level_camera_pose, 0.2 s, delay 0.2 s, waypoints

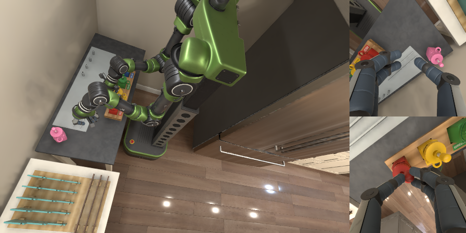R -85 964 574, 3 100 6, 54 -7 84, 7, tips 0 -12 145, 12 11 146, -12 12 146. L -162 860 330, 0 100 0, -85 0 -53, 22, tips 0 21 145, 12 -19 146, -12 -19 147. Base. Camera 2012, 30 85 43, 94 -33 0
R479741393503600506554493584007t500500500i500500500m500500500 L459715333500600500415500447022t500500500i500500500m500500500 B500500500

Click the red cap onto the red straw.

R485741384503600505547494588000t500508497i500493497m500494498 L459715333501600500415501448023
